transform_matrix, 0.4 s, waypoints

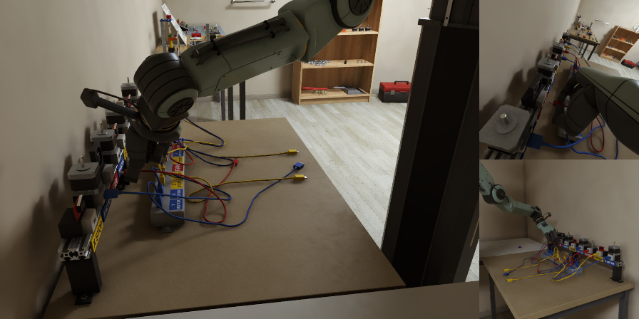R 714 -86 99, 31 -18 -93, -44 -90 3, 0, tips 22 43 127, 25 68 131, 8 54 76, -14 51 67. Base. Camera 834 571 434, -42 -80 -43, -88 47 -1
matrix: 0.844 -0.439 0.307 0.714 -0.400 -0.898 -0.183 -0.086 0.356 0.031 -0.934 0.099; gripper: 0.000; thumb: 0.022 0.043 0.127; index: 0.025 0.068 0.131; middle: 0.008 0.054 0.076; ring: -0.014 0.051 0.067
base: 0.000 0.000 0.000

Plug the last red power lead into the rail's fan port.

matrix: 0.844 -0.440 0.307 0.716 -0.401 -0.898 -0.183 -0.087 0.356 0.031 -0.934 0.099; gripper: 0.001; thumb: 0.027 0.062 0.117; index: 0.029 0.048 0.117
